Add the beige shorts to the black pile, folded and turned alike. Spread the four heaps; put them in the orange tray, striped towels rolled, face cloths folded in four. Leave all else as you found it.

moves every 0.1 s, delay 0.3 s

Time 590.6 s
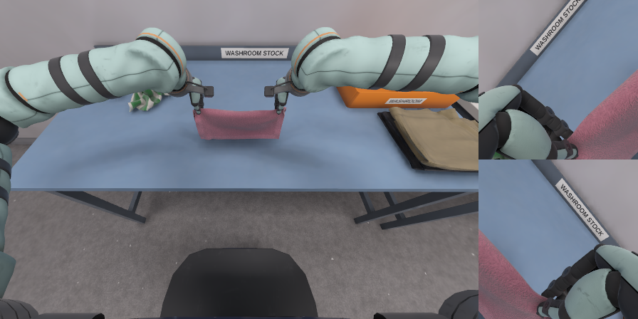C559 R528581342500600500494500600001t514529605i518541605m502542604e598530289 L470581341500600500496500400000t512471605i518459605m503460606e399544290 E500546

hold
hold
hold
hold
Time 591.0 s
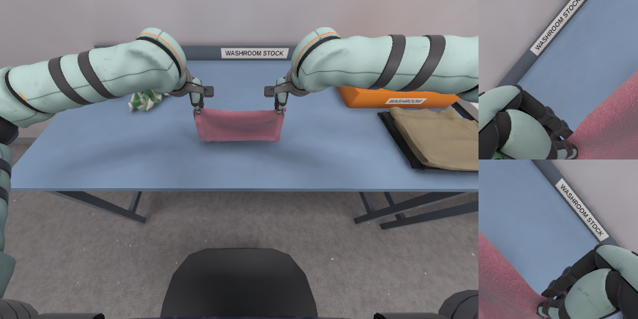C559 R528581342500600500494500600001t514529605i518541605m502542604e598530289 L470581341500600500496500400000t512471605i518459605m503460606e399544290 E500546

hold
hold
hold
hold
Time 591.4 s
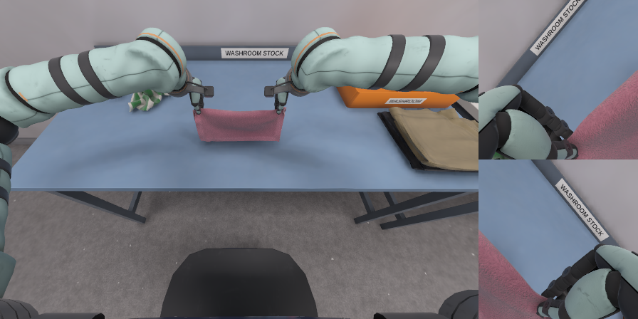C559 R528581342500600500494500600001t514529605i518541605m502542604e598530289 L470581341500600500496500400000t512471605i518459605m503460606e399544290 E500546

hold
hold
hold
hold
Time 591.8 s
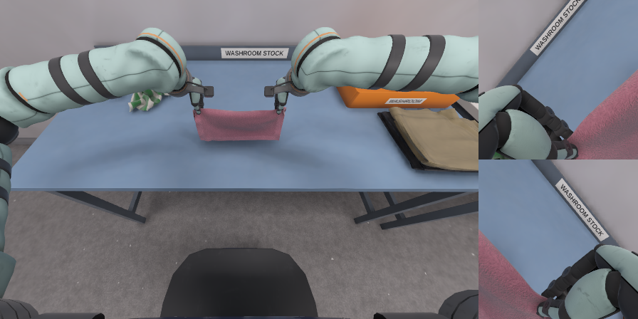C559 R528581342500600500494500600001t514529605i518541605m502542604e598530289 L470581341500600500496500400000t512471605i518459605m503460606e399544290 E500546

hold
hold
R500500486 L500500486
R500501473e507494494 L500501474500501500500
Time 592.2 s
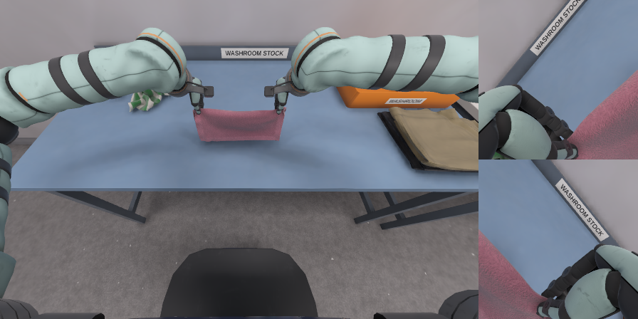C559 R528581342500600500494500600001t514529605i518541605m502542604e598530289 L470581341500600500496500400000t512471605i518459605m503460606e399544290 E500546

R501501469 L500501469
R500502469500499500500 L500502469
R500503470 L500503470499501500500
R500503473499499500500 L501503473
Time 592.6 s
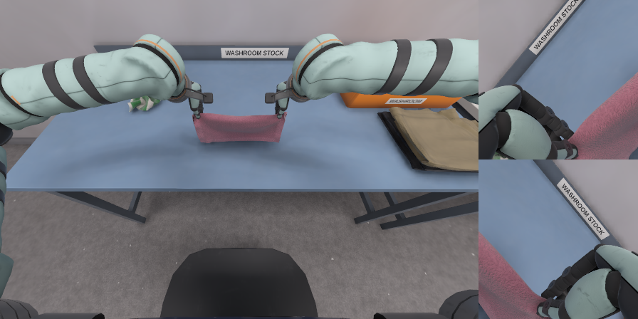C559 R528582336500600500494500600001t514529605i518541605m502542604e600528288 L470582336500600500495500400000t512471605i518459605m503460606e397543289 E500546

R500506483 L500506483
R500509494 L500509494
R500510499 L500510499
R500510500499500500500 L500510500
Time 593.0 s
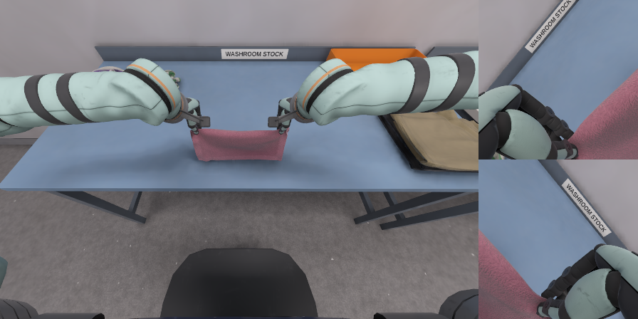C559 R528584324500600501492499600001t514529605i518541605m502542604e603527286 L470584324501600500494500400000t512471605i518459605m503460606e394542287 E500546

R500508504498500500500 L500508503499500500500
R500506508498500500500 L500506508498500501500
R500505509498500500500 L500505510497500501500
R500505509497500500500 L500505510497500500500
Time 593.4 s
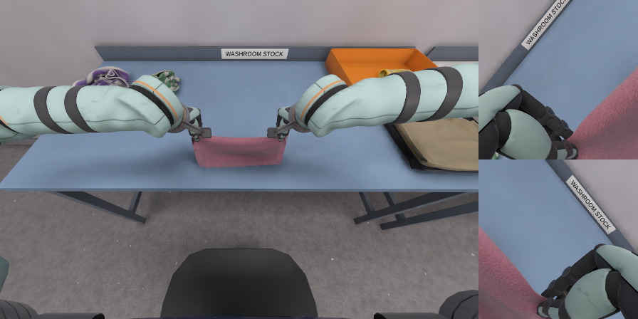C559 R528589323500600500492500600000t514529605i518541605m502542604e603530287 L470589322500600500494500400000t512471605i518459605m503460606e394545287 E500546

R500505510497500500500 L500505509497500500500
R500505510497500499500 L500505510497500500500
R500507511496500499500 L500506511496500500500
R500509513495500500500 L500508513495500500500
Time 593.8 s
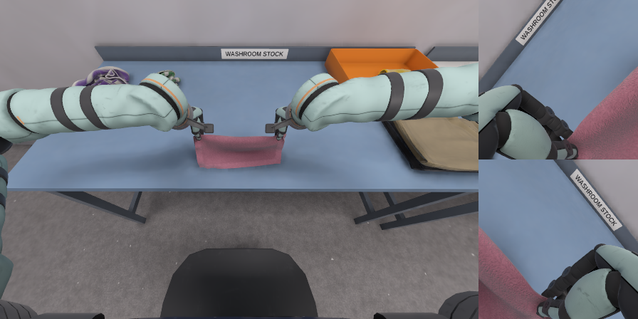C559 R528592327500600495492505600000t514529605i518541605m502542604e601532288 L470592327500600495494495400000t512472605i518459605m503460606e395547288 E500546

R500509514495500500500 L500509514495500500500
R500508514495500500500 L500509514495501500500
R500508514495500499500 L500509513495501501500
R499509513494500499500 L500509513495500501500
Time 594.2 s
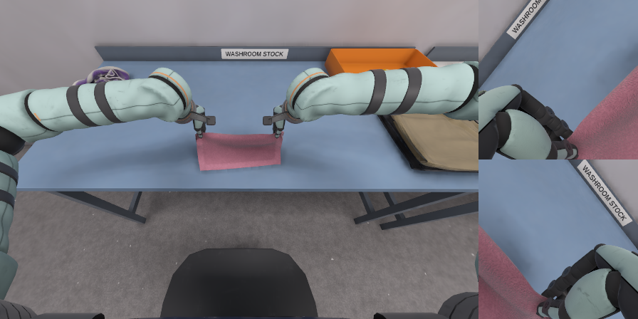C559 R528596333501599489493511599000t514529605i518541605m502542604e599535290 L470596332499599488494488401000t512472605i518459605m503460606e398549290 E500546

R500509513494500500500 L500508513494500500500
R500509512494500500500 L500509513494500500500
R500509512494500500500 L500509513494500500500
R500509512494500499500 L500509512494500500500
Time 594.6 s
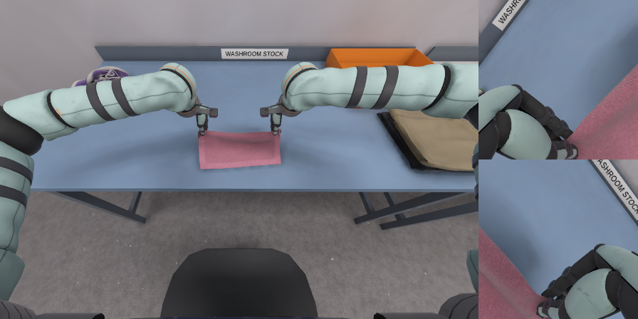C559 R528601339502598479493521598000t514528605i518541605m502542604e595538293 L470601338498598480494480402000t512472605i518459605m503460606e401552292 E500546

R500509512494500499500 L500508512494500501500
R500508512494500500500m502489494 L500508512494500501500
R500507512494500500500 L500508512493500500500
R500507512493500499500 L500507512493500500500
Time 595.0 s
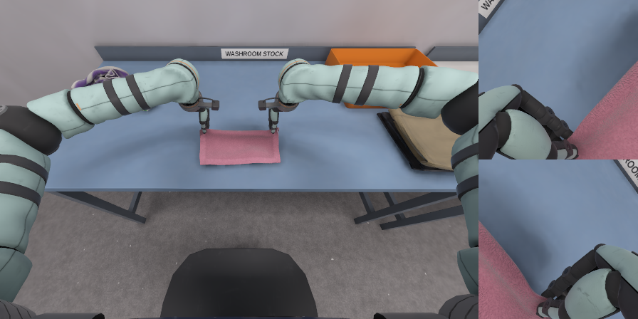C559 R528605344503595469493531595000t514528605i518541605m503542604e591541296 L470605344498595469493469405000t512472605i518459605m503460605e406555294 E500546

R500507512493500499500 L500507512493500501500
R500507512493500499500 L500506511493500501500
R500505509495500500500 L500504509496500501500
R500503506497500500500 L500503507498500500500
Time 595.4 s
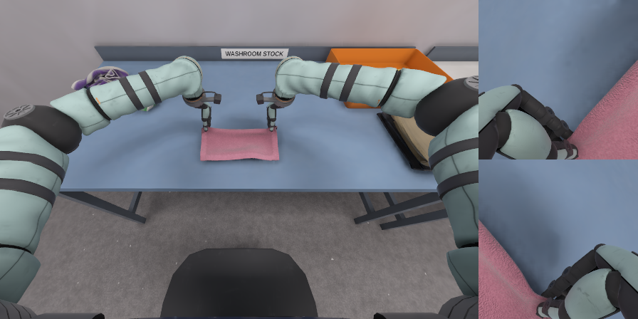C559 R528609350503591459493541591000t514528605i518540605m503541604e584545299 L470609350498591459494459409000t512472605i518459605m503460605e413557297 E500546

R500502505 L500503505498500500500
R500502504499500500500 L500503504
R500501502 L500501502
hold
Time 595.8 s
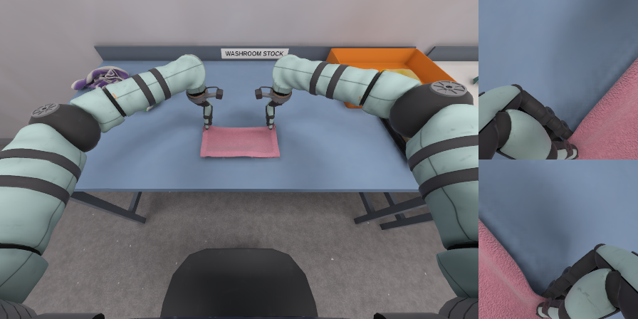C559 R528612354504587451493549587000t514528605i518540605m503541604e578549300 L470612354497587451494451413000t512472605i518459605m503461605e420558299 E500546

hold
hold
hold
Rt504541477i497476485 Lt506459477
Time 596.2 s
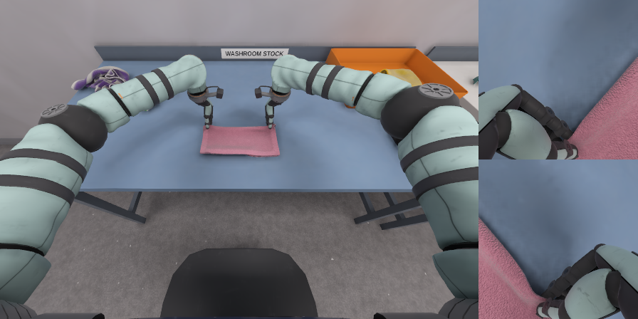C559 R528613356504587450493550586000t514528605i518540605m503541604e576550301 L470613356497587450494450413000t512472605i518459605m503461605e422559299 E500546

Rt502530486i498486493m501498498 Lt504470486i498513493m501504496
Rt500506497i500510501m500513501 Lt502494497i500490500m500487500
Rt498487500i500523501m500519501 Lt501514500i500477501m500477501
Rt498482499i500523500m500523501 Lt501518500i499479500m500475500
Rt499479499i499523498m501518500 Lt501521500i499480499m500483499
Rt500490499i500510499m500509500 Lt500510500i500491499m500492499
Rt500498500i500503500m500502500 Lt500502500i500497500m500498500
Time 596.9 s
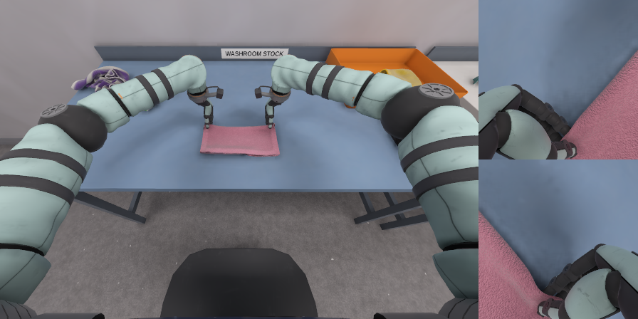C559 R528613356504587450493550586009t514529604i518549606m503551605e576550301 L470613356497587451494450413007t512470604i518451605m504450605e422559299 E500546

hold
hold
Ri500499500m500499500 Lm500501500
hold
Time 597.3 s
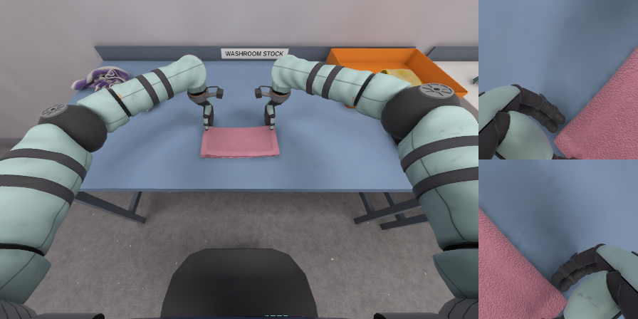C559 R528613356504587450493550586044t513511604i518568605m503567605e576550301 L470613356497587451494450413043t513489605i518433605m504434605e422559299 E500546

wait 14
R500493501t500498500i500502500m500503500 L500493501t500503500i500497500m500497500
R500488503 L500487503
R500486503m500502500 L499486503t500502500
R500486502501499500500 L499486502
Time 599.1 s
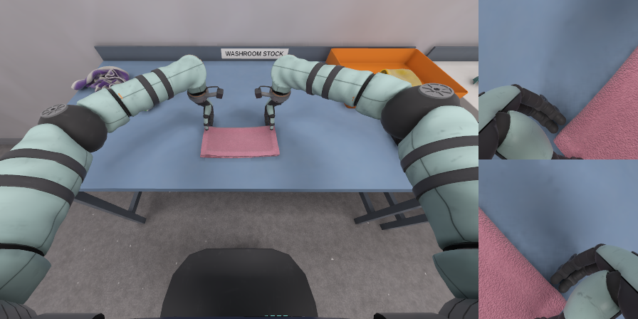C559 R528613356504587450493550586041t512512605i518566605m503566605e576550301 L470613356497587451494450413041t513487605i518434605m504434605e422559299 E500546

R500486498506496500500 L502485501505503499500
R500485492511493501500 L504485499511507498500
R500484489513492502500 L504484497514508498500
R500484489513492503500 L504484497514508498500
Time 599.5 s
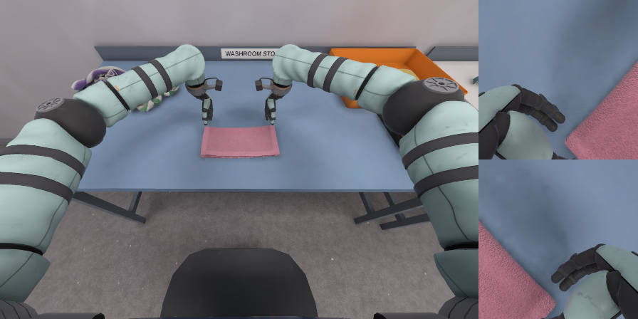C559 R528608358504587451493549587045t512511604i518568605m503568605e575547301 L470608357497587451494450413045t513490605i518432605m504431605e423556300 E500546

R500485490513492503500 L504484498513508498500
R500486490512491503500e519494492 L504486497512509498500
R500491487508489503500 L503492497509511497500
R499497485505487503500 L502497496505513497500
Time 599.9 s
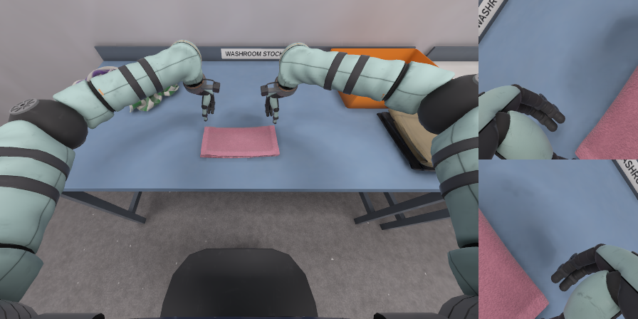C559 R528602355506596471480529593045t512511604i518568605m503568605e586543298 L472601358495596471481471406046t513490605i518431605m504431605e415555298 E500546

R499499484504486503500 L503500496504515497500
R500500483503485502500 L503500496504515497500
R500500483503485502500 L503499495503515497500
R499499484503485503500 L503499495503515497500
